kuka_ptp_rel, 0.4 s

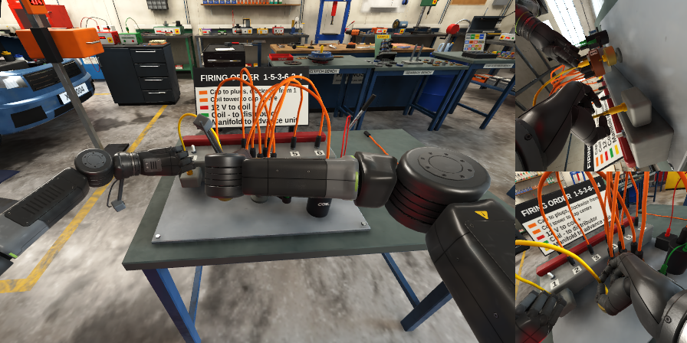R joints 101 7 -94 90 36 -82 154, 617 91 163, 55 54 -64, 69 -72 -2, 0, tips 17 39 106, 19 54 109, 7 45 62, -10 44 55, -23 42 50. L joints 69 48 -55 76 127 -41 -133, 685 219 135, 89 -27 -36, 26 96 -8, 9, tips 18 -30 106, 18 -64 108, 6 -43 73, -10 -41 64, -22 -39 60. Torso joints 218. Base. Head 0 30. Camera 143 2 499, 80 0 -60, 0 -100 0

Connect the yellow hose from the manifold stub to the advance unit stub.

R: PTP_REL {A1 -3.94, A2 -0.81, A3 1.50, A4 -1.72, A5 -3.68, A6 0.02, A7 -1.16}
L: PTP_REL {A1 2.68, A2 7.55, A3 -2.31, A4 10.87, A5 -4.41, A6 1.49, A7 8.69}
L: GRIP(7.3)
L: SET_thumb({thumb_x 0.1, thumb_y -0.9, thumb_z 0.1})
L: SET_ring({ring_x 0.0, ring_y 1.0, ring_z 0.9})
